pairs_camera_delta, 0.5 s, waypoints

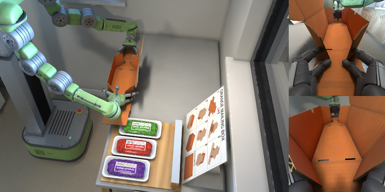R -138 -19 1722, 11 -38 92, 99 11 -8, 126, tips 19 -100 127, 18 100 130, -18 78 144, -18 -78 143. L -108 -231 1922, -9 93 -36, -100 -8 5, 76, tips 18 48 147, 18 -44 147, -18 -23 145, -18 23 145. Base. Camera 2104, 1 -66 -75

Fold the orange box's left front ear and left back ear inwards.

R: position x=+0 y=+0 z=+0 rotation rx=-0.2 ry=+0.0 rz=+0.0 thumb thumb_x=+0 thumb_y=-1 thumb_z=+0 index index_x=+0 index_y=+1 index_z=-1 middle middle_x=+0 middle_y=-10 middle_z=+4 ring ring_x=+0 ring_y=+10 ring_z=+4 | L: position x=+0 y=-1 z=-2 grip=-22 thumb thumb_x=+1 thumb_y=-11 thumb_z=-1 index index_x=+0 index_y=+12 index_z=-1 middle middle_x=+0 middle_y=+10 middle_z=-1 ring ring_x=+0 ring_y=-10 ring_z=-1 | base forward=+0 left=+0 turn_left=+0.0
